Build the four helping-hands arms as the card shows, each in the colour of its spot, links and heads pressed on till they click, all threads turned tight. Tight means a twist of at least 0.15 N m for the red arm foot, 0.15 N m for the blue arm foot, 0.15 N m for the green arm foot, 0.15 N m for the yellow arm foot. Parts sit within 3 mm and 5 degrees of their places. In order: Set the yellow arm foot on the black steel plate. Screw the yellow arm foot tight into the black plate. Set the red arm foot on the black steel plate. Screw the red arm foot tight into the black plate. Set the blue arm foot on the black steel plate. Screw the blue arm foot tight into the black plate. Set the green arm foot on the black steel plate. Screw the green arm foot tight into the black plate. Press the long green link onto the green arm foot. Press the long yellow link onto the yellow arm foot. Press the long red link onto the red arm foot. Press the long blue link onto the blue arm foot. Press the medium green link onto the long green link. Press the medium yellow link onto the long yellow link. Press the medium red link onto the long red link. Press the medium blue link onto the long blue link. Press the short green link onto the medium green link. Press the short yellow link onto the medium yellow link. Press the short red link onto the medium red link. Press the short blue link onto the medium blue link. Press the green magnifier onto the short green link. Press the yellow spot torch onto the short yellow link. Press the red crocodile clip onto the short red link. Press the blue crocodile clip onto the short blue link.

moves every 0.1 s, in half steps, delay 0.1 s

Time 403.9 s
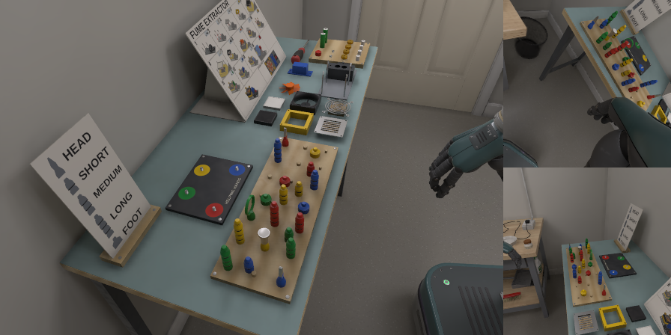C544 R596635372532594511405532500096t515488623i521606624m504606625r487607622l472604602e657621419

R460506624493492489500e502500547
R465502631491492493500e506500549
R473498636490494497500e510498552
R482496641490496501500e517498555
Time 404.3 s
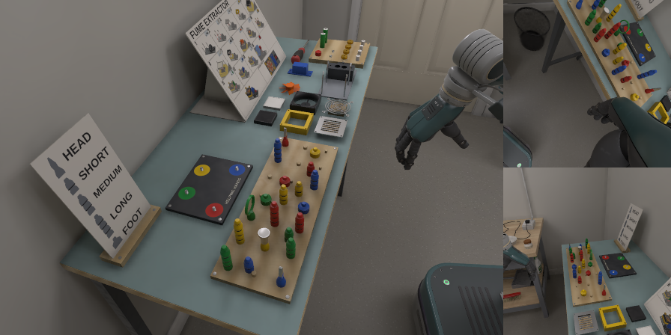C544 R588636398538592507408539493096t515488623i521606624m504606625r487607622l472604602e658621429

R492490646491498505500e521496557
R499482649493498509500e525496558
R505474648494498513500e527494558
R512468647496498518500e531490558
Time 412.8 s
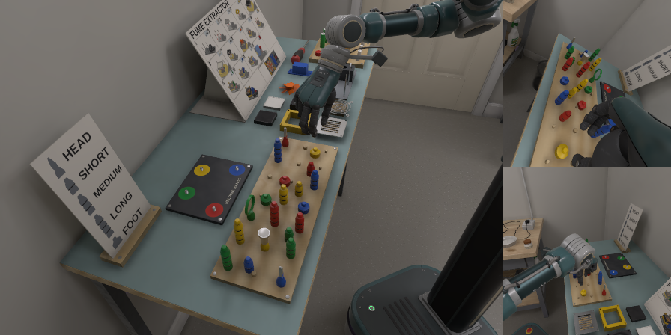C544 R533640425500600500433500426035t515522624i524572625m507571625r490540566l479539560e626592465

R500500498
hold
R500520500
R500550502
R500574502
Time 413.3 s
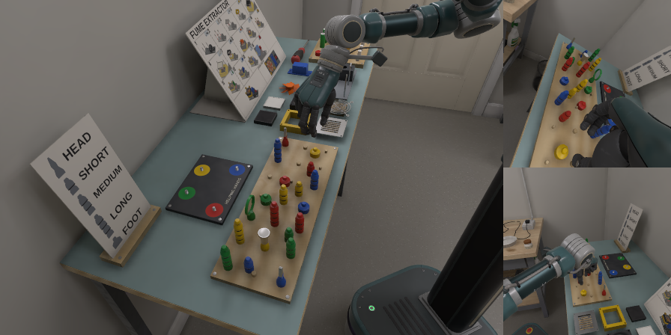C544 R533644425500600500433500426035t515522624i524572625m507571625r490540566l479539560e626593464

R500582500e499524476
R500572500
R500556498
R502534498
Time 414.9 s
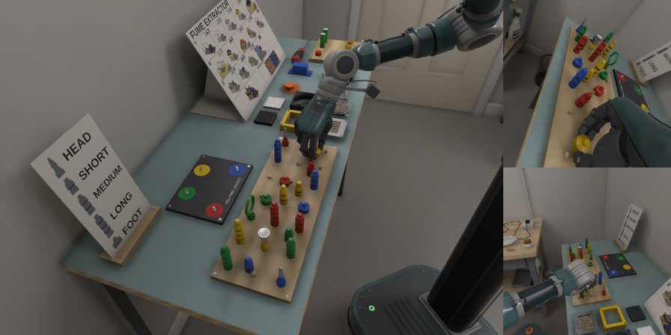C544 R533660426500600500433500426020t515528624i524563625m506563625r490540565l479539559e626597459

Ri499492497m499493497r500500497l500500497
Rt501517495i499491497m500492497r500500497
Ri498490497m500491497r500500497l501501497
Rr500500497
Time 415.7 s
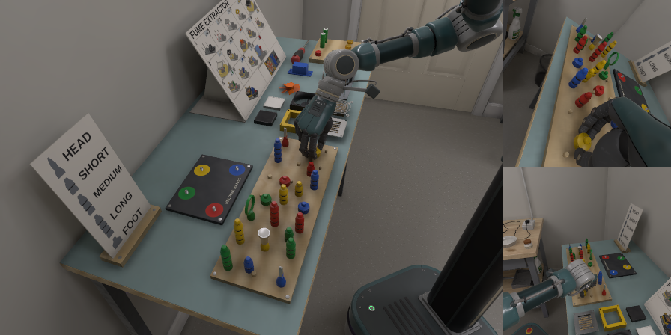C544 R533659426500600500433499426018t516530624i524563625m506563625r490540559l479540553e626597460

R500416498l500501498
R501398496e497476526
R491394495t500517495r499501499l500501499e485482526
R478398495
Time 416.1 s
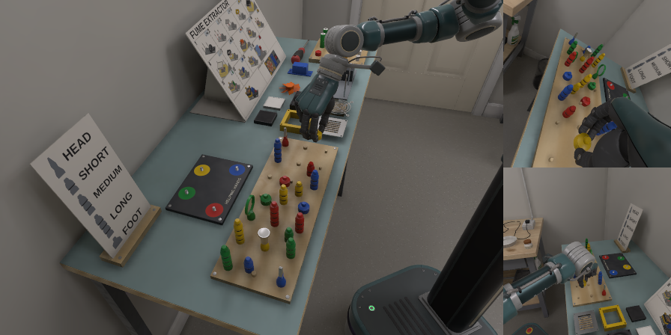C544 R532640426499600500433499426018t516530624i524563625m506563625r490541557l478541552e625592464

R449436491500502498500
R419484490500506498500r500502499
R397520487500508500500
R393534486500506500500
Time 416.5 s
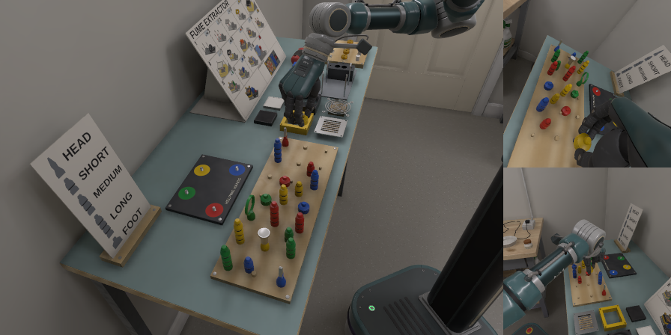C544 R518634424500600500431500428018t515530624i524563625m506563625r490543556l478542551e609595468

R397536485500506500500e401528485
R399536485502506502500e406528476
R399538485502506502500
R399538487500506502500
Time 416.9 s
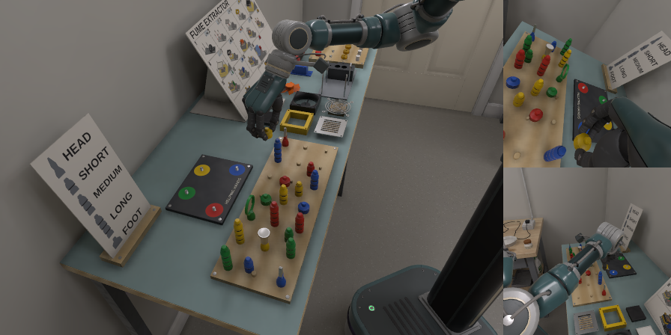C544 R497641421501600500428501430018t515530624i524563625m506563625r490543556l478542551e589600465

R397538489500506502500
R399536489500506502500
R399536487500508502500
R401536487500508502500
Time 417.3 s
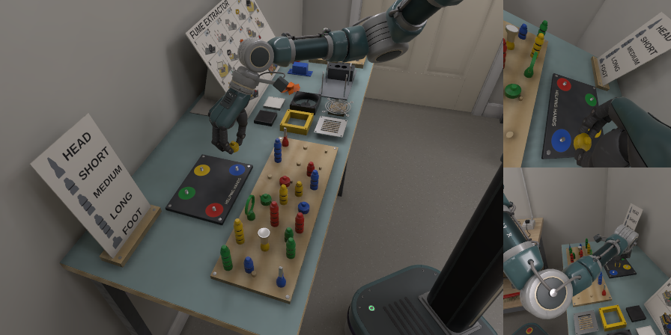C544 R475649419501600500425500434018t515530624i524563625m506563625r490543556l478542551e571602457

R409534486500506502500
R421530488500504502500
R449520491
R480508495502502502500
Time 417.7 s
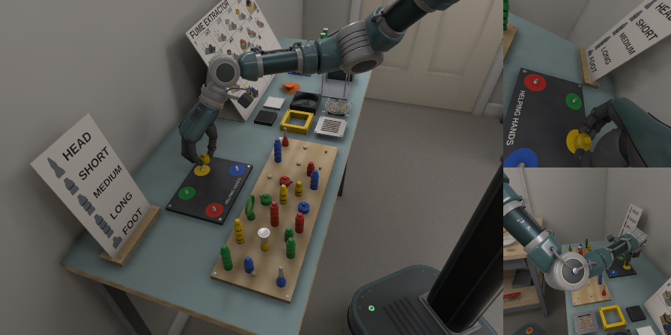C544 R459655417501600500423500436018t515530624i524563625m506563625r490543556l478542551e556602447

R500500498
hold
hold
hold
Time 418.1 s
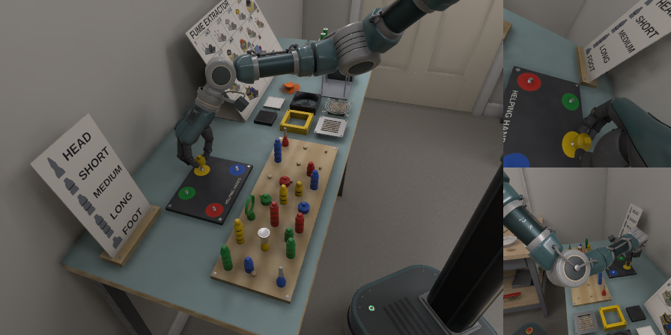C544 R458656417500600500423500437018t515530624i524563625m506563625r490543556l478542551e556602447

hold
R504498499
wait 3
R501508496
R501518494
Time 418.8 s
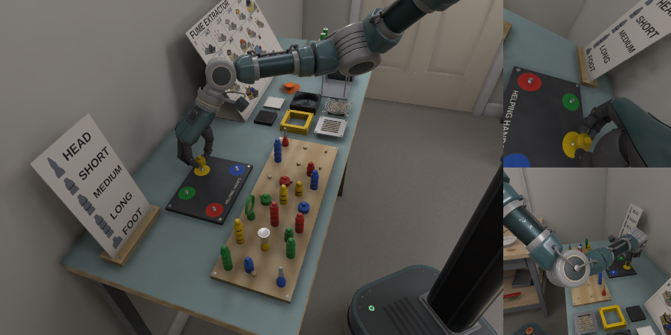C544 R458656416500600500423500437018t515530624i524563625m506563625r490543556l478542551e556602447

R501522494
R502518498500504500500
R502512498500524500500
R504510499500548500500e527526477
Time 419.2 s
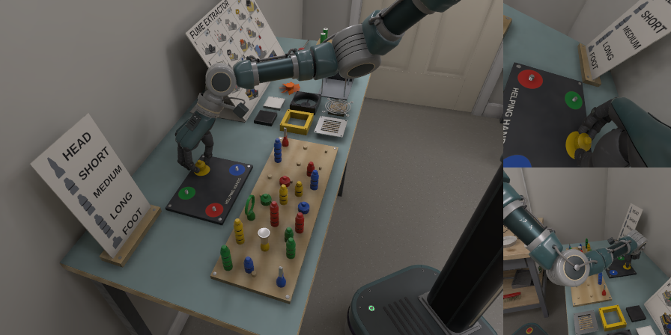C544 R458659416500600500421500438018t515530624i524563625m506563625r490543556l478542551e557603445

R502506498500562502500e532534468
R504504501500560502500
R502504500500540500500
hold
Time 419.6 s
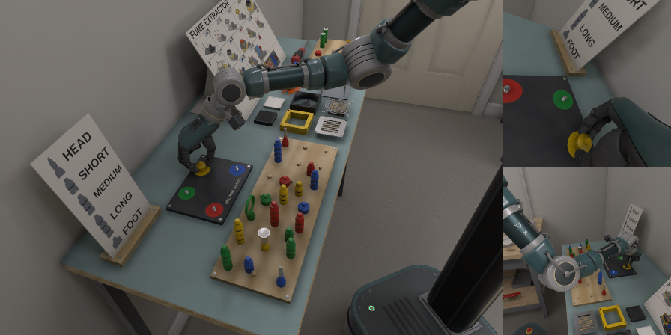C544 R458660416500600500404499473018t514529624i524562625m506562625r490543556l478542551e562609439

R502502500502504500500
hold
hold
Rt502514496i499494498m500495498
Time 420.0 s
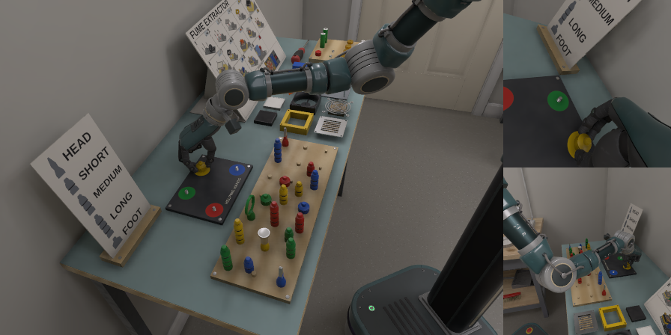C544 R458660416500600500403500476019t515528624i524563625m506562625r490543556l478542551e562609439

Rt501505499i500498499m500498499
Rt500499500i500501500m500501500
Rt500499500i500501500m500501500
R504502501t500499500i500502500m500502500
Rt500498500i500503500m500503500
Rt500495500i500506500m500506500r500499501l500499501
Rt500494500i500508500m500507500r500499502l500498504
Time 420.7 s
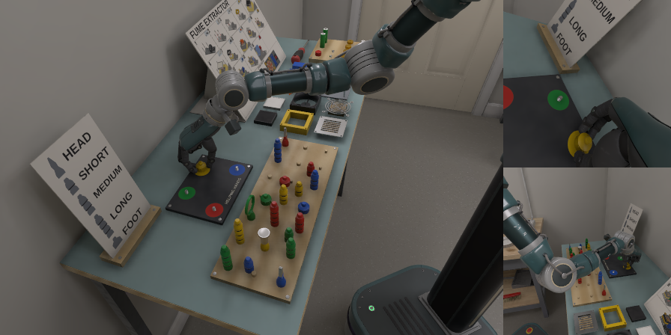C544 R458661416500600500403500476024t514526624i524566625m506565625r490543556l478542551e563610439

Ri500506500m500506500r500498506l500499503
Rr500499504l501499505
Rt501500500r500499506l501499504
R504498499r500499505l501499504
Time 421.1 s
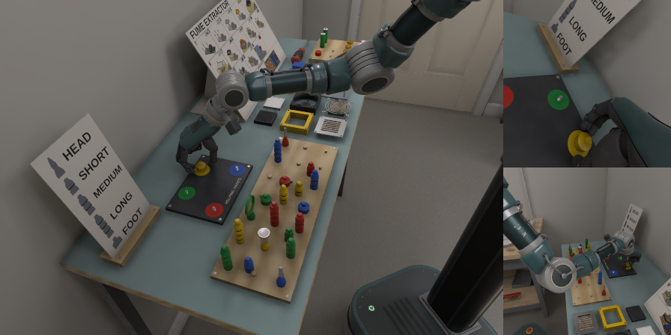C544 R458661416500600500403500476036t514521624i524573625m506572625r490541561l478540556e563610439

R508498497r500499503l500500502
R523498481r500500502l500500501
R534498470l500500501
R527498491
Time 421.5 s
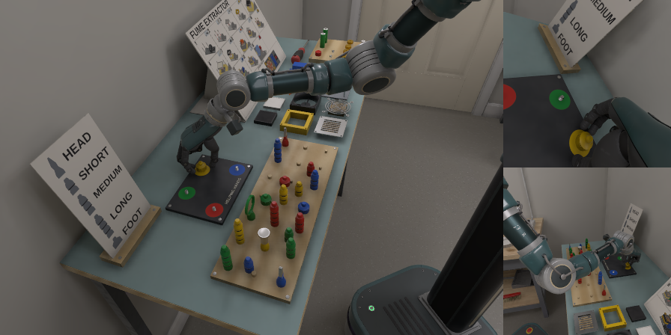C544 R461661414500600500403500476037t515521624i524573625m506573625r490540565l478539559e566611438

R508498529
R493500554m500494499
R485500557m500491499
R468500526i499496500m500492499
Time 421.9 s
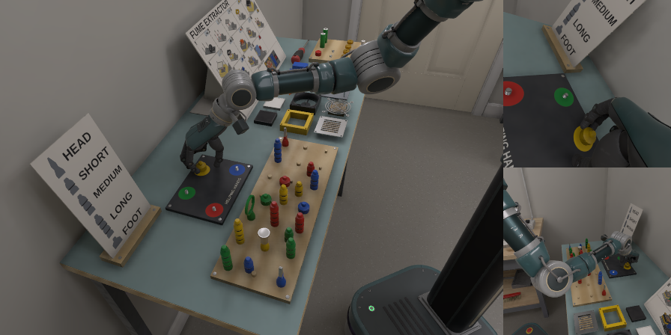C544 R461660419500600500403500476039t515521624i525578625m506572625r490540566l478539560e565609442

R455500492i498493500m500499500
R464498465i499497500m500502500
R491498461i499500500
R509498463i500501500
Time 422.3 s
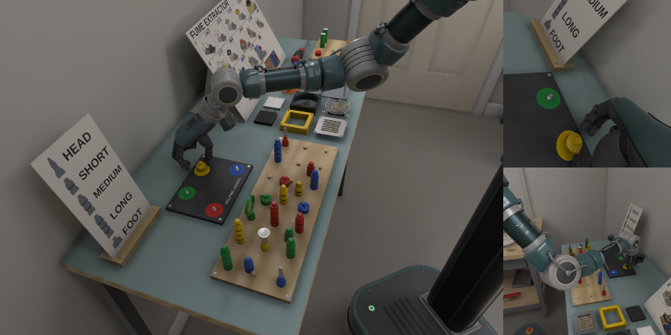C544 R454661417500600500403500476037t513519625i523571625m506572625r490540566l478539560e559608438

R517498462
R538498471t506505500
R556498487t505507499
R544498520t501502500
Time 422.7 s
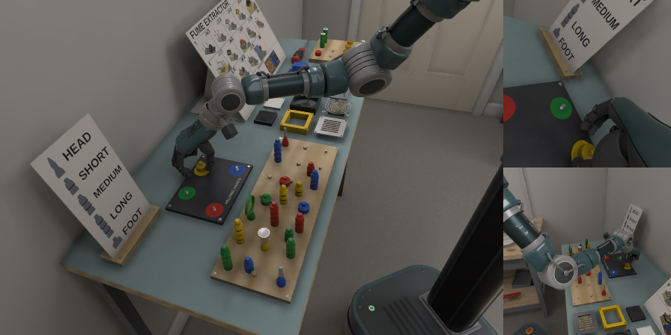C544 R459661411500600501403500476036t515521625i523572625m506572625r490540566l478539560e565611437

R513498542t499500500
R493500558
R484500559m498493499
R468500528m499493499
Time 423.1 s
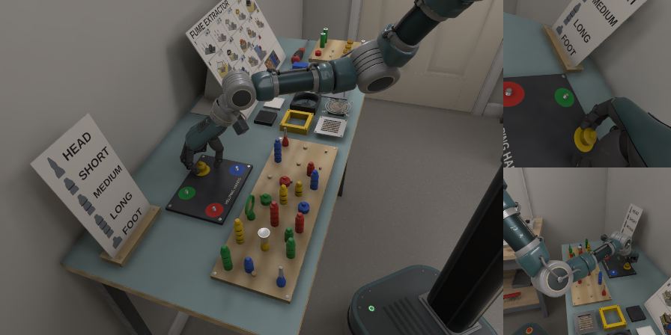C544 R461660418499600500403499476039t515522624i525577626m507575626r490540566l478539560e565609442

R455500492i499494499m500498500
R464498463
R491498459m500501500
R509498463i500501500
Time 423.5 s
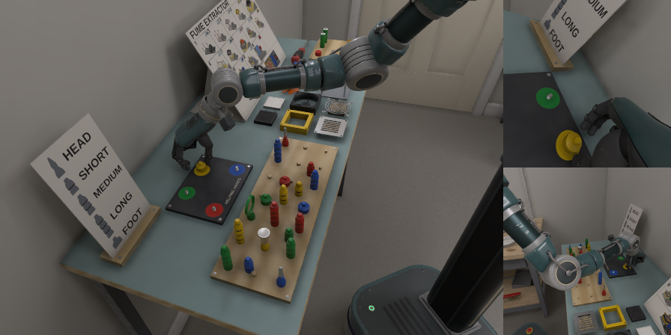C544 R454661417500600500403500476037t512520624i524572625m506571625r490540566l478539560e559608438

R517496462t505503500i500501500
R538498471t507505500
R556498487t506507499
R544500520t501502500
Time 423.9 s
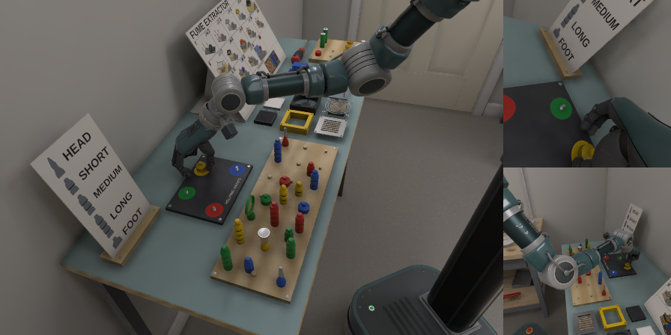C544 R459661411500600501403500476036t516521624i524573625m506572625r490540566l478539560e565611438

R513498544t499500500
R493500558
R484500559t499499500m499493498
R468498526i499497500m499493498
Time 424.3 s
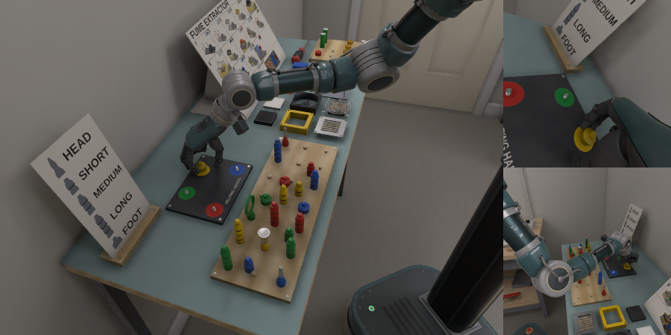C544 R461660418500600500403499476039t516522624i525577625m506575626r490540566l478539560e565609443

R455498492i499494500m500498500
R464498465m500500501
R491498461m500501501
R509498461m500501500
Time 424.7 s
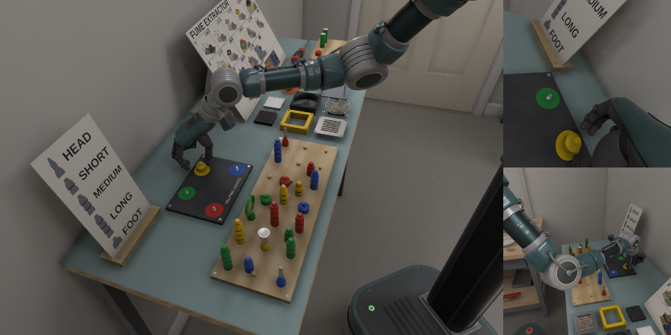C544 R454661417500600500403500476037t513519624i524572625m506572625r490540566l478539560e559608439

R517498462t505503500i500501500
R538498471t506506500
R556500487t505507500e549518508
R544500520t501502500e538508517
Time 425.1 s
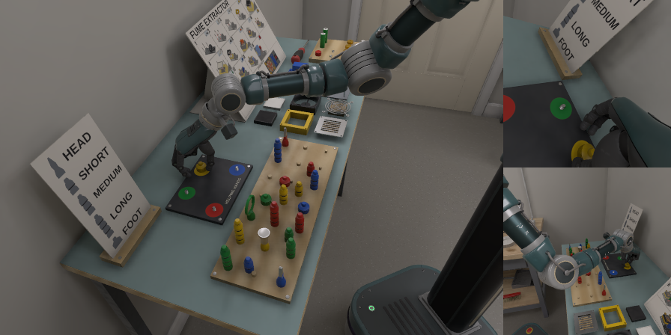C544 R459661411500600500403500476036t515521624i524572625m506572625r490540566l478539560e565611438

R513498544t499500500
R493498558t499499500
R484500559t499499500m499493499
R468500526i499497500m499493499
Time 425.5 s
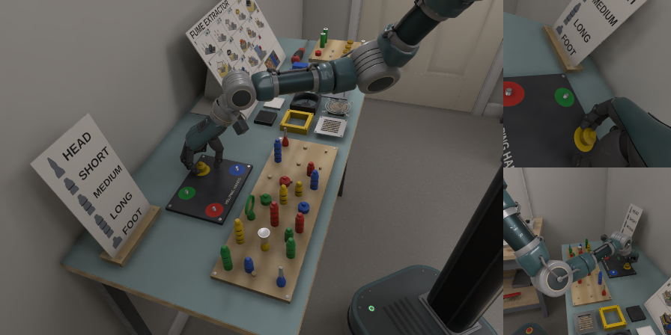C544 R461660418500600500403500476039t515522624i525577626m506575626r490540566l478539560e565609442

R452498494i498493499m500498500
R461496477i499497500m500501500
Ri500499500m500501500
Ri501501500m500501500
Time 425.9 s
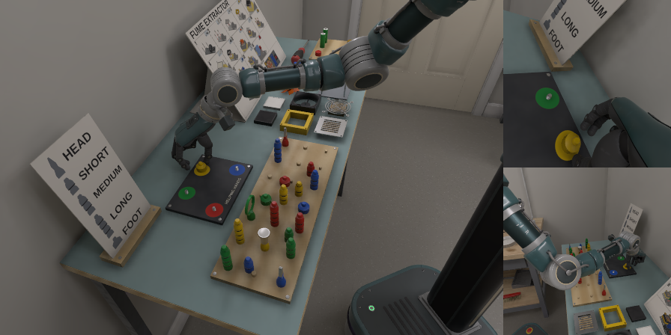C544 R454661418500600500403500476036t515521624i523571625m506572625r490540566l478539560e558607439

hold
Ri500501500
hold
R503498490
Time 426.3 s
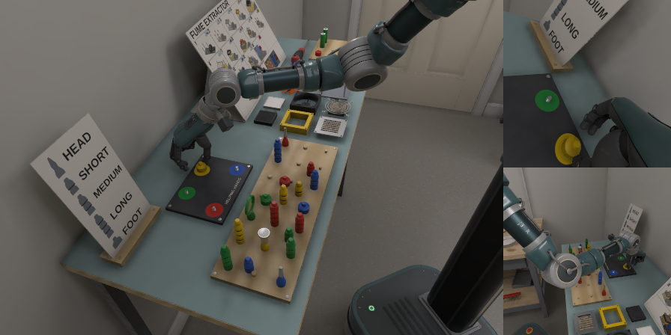C544 R454661419500600500403500476036t514521624i524572625m506572625r490540566l478539560e559607439

R507498479
R510498467
R513500459t504501500
R527498461t506503500
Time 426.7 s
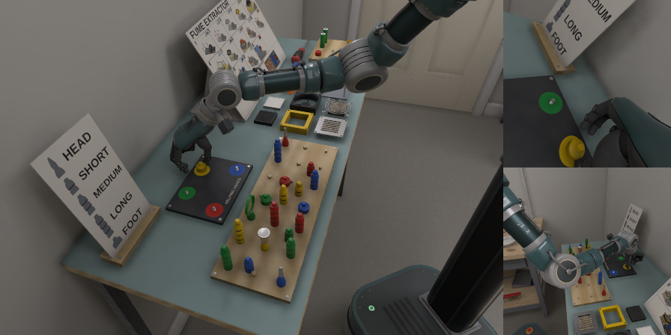C544 R455661415500600501403500476040t510517624i524573626m506572625r490540566l478539560e559609437

R550498474t507506500
R552498505
R528498534t500501500
R500498550
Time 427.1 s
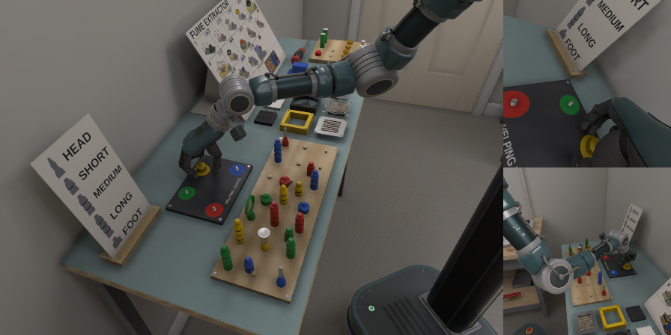C544 R463660412499600500403499476037t517522624i524573626m507575626r490540566l478539560e566611439

R488500561m499495499
R477500541t499499500m499492498
R459500509i499494499
R457498474m500499500
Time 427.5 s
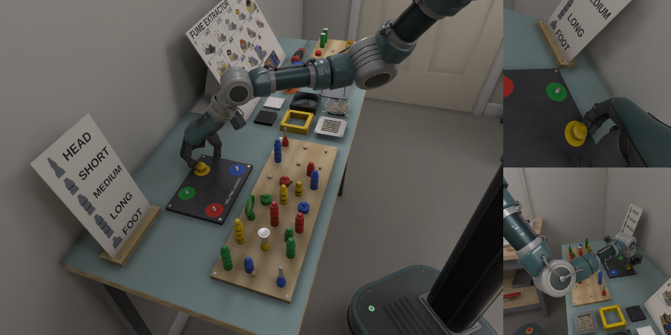C544 R459661421500600500403500476036t516522624i524574626m506572625r490540566l478539560e562608442

R479498461i500499500m500501500
R503498460
R513498461m500501500
R527498465t505504500
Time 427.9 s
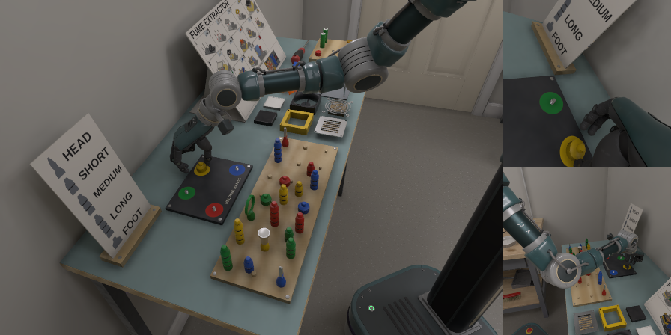C544 R455661415500600501403500476040t511517624i524572625m506572625r490540566l478539560e559608437

R549498476t506507500
R552498503t503504500
R528498532t500501500
R499498552t499499500
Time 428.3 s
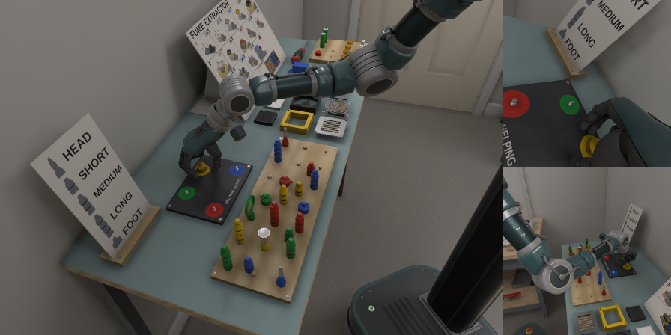C544 R463660412499600500403500476036t516522625i524572625m507575626r490540566l478539560e566610440

R488500563m499495499
R477500541m499492499
R459498509
R459498475i499496499m500499500
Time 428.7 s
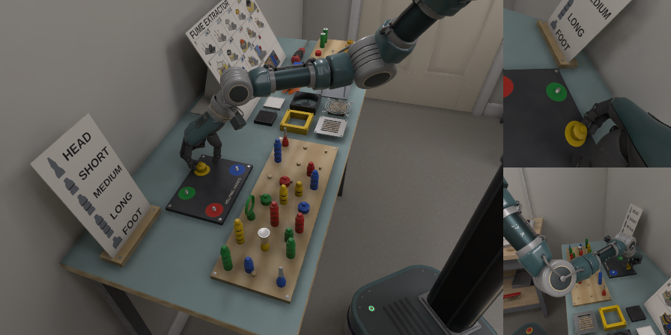C544 R459661421500600500403500476036t515521625i524574626m506572625r490540566l478539560e562608442

R479498461m500501500
R503500460
R511496461i500501500
R527498465t505505500
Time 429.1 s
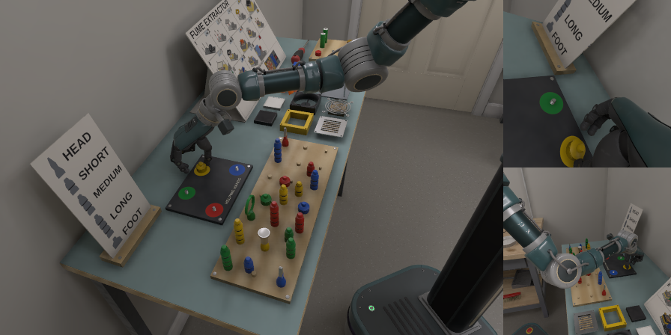C544 R455661415500600501403500476040t510517625i524571625m506572625r490540566l478539560e559608438

R549498476t506507499
R552500503
R528498534t500501500
R499496552t499499500
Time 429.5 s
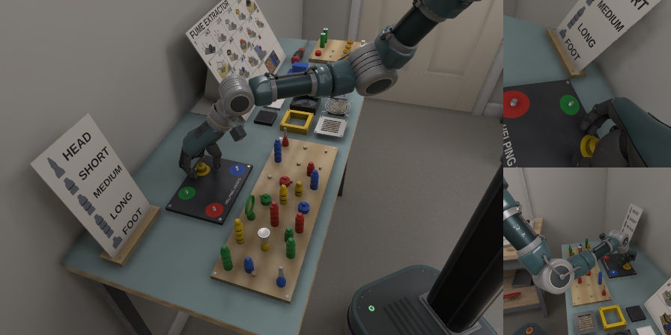C544 R463660412499600500403500476035t516523624i524572625m507574626r490540566l478539560e566610440

R488500561
R477500541t499499500m499492498
R459500509i499495500
R459496477i499496500m500499500
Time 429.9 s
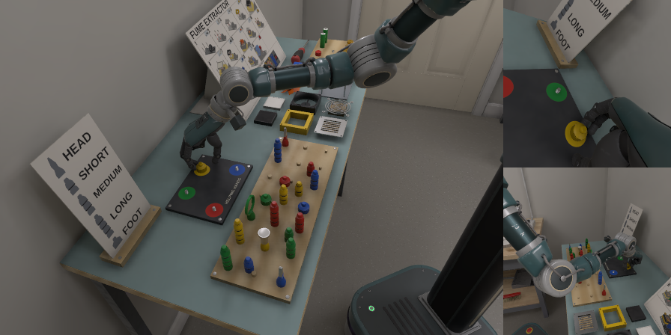C544 R458661421500600500403500476036t515522624i524573625m506571625r490540566l478539560e562607442

R479496461i500499500m500501500
R503498460
R511498459t503502500m500501500
R527498463t506504500
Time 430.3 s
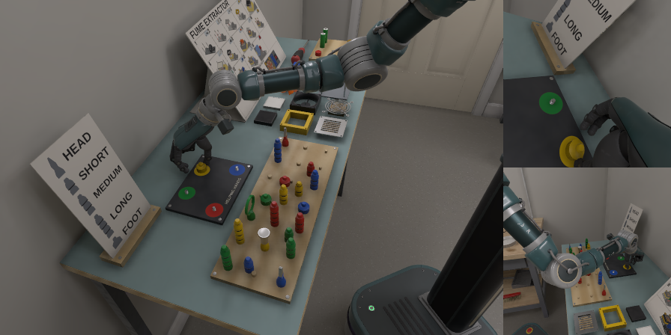C544 R455661415500600501403500476040t510517624i524572625m506572625r490540566l478539560e559608438

R549498476t507506500
R552500503
R528498534t500501500
R500498550
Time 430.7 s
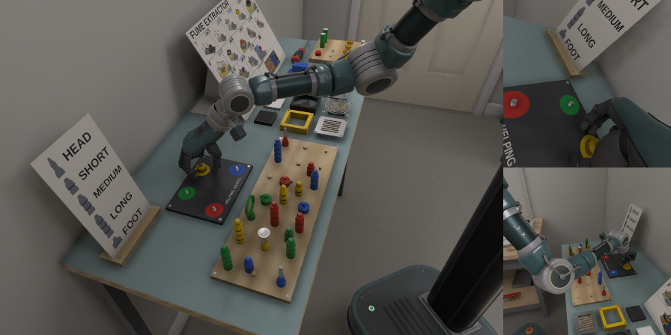C544 R463660412499600500403500476036t517522624i524572625m507574625r490540566l478539560e566610441

R488500561e489488521
R479500542m499492499
R461500509
R456498484i499495500m500499500
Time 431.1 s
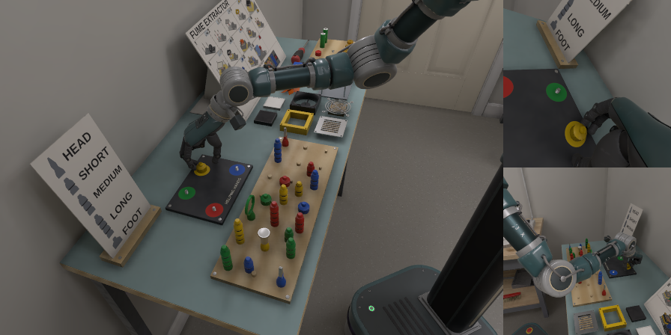C544 R459661421500600500403500476036t516522624i524574625m506572625r490540566l478539560e562608442

R472496482i500499500m500501500
hold
hold
hold
